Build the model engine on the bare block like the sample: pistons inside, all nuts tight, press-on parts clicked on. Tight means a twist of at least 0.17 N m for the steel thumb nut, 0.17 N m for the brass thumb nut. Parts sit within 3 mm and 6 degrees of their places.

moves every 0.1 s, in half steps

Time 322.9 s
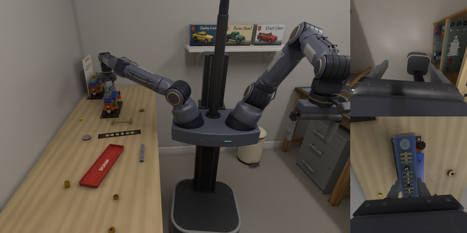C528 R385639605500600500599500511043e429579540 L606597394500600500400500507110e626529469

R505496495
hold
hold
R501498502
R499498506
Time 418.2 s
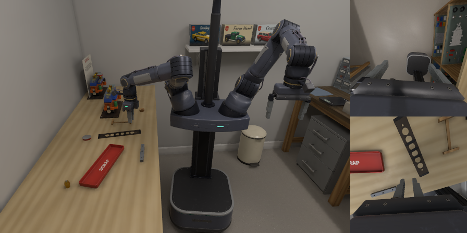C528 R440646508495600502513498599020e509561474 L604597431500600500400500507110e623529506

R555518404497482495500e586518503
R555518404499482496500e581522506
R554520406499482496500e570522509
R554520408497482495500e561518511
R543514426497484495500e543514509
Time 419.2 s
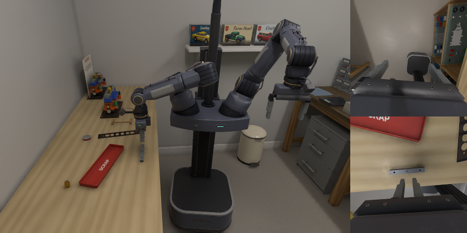C528 R459653475500600500491500600020e533568476 L604597431500600500400500507110e623528506

hold
hold
R497500503
R495500503
hold
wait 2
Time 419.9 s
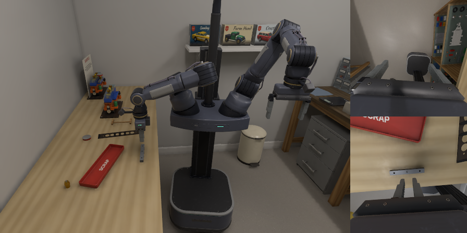C528 R459653476500600500491500600020e532568476 L604597431500600500400500507110e623528506

R498522500
R495546497
R493562494e485536478
R495562495e487540478
R496554499e488534483
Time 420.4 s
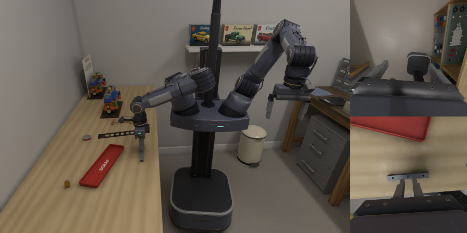C528 R458665474500600500491500600020e529574472 L604597431500600500400500507110e623529506

R498542501e489524487
R500522502e496514493
hold
hold
R500500502500500500492
hold
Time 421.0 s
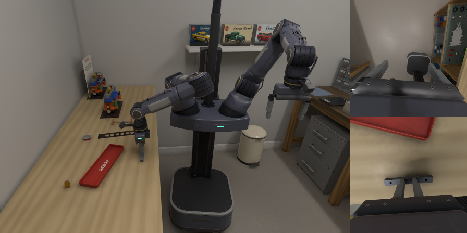C528 R458671474500600500491500600020e527577470 L604597431500600500400500507110e623528506

hold
hold
R500498502498500500495
hold
R500498502500500500497
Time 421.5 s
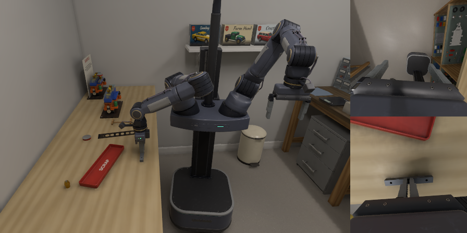C528 R458671474500600500491500600005e527577470 L604597431500600500400500507110e623528506

hold
hold
hold
R494482517
R485466535
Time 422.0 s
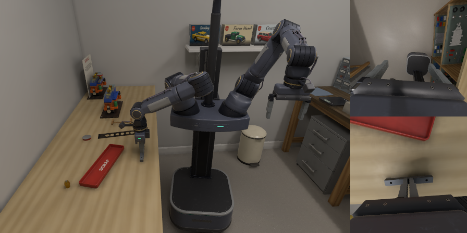C528 R457670475500600500491500600004e527576471 L604597431500600500400500507110e623528506

R470460563
R460464587e447474497
R455466598e437478495
R453468598e427478496
R453468599e418476500
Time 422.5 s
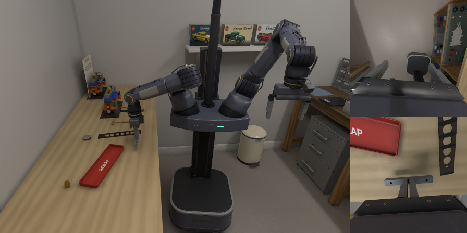C528 R447660496500600500491500600004e513569470 L604597431500600500400500507110e623529506

R453468599e410476506
R455468600e408476512
R455468598e407476518
R455468600e405476526
R455468600e405478534
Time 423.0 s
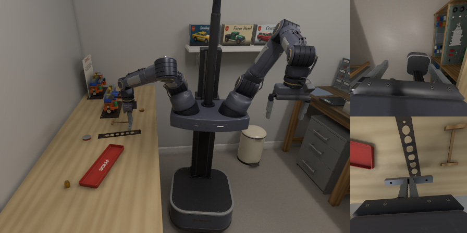C528 R435652522500600500491500600004e487562474 L604597431500600500400500507110e623529506

R455468600e405480540
R453466599e408480547
R453466599e412482554
R455468596e420484558
R457468599500498502500e422486563
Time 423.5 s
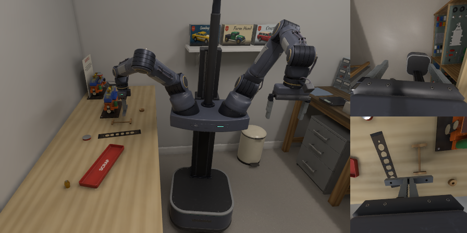C528 R422643547501600500491500600004e463556488 L604597431500600500400500507110e623529506

R455468600e427488568
R455468598e433492572
R455468598e438496575
R455468598e442498576
R455468598e446504577
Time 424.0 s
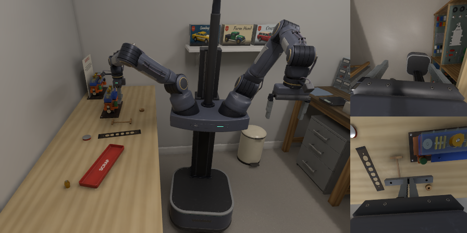C528 R410635573500600499490501599004e445554507 L604597431500600500400500507110e623529506

R456466600e447508580
R457468599e451514581
R455466600e455520583
R458470595e459524581
R468474579
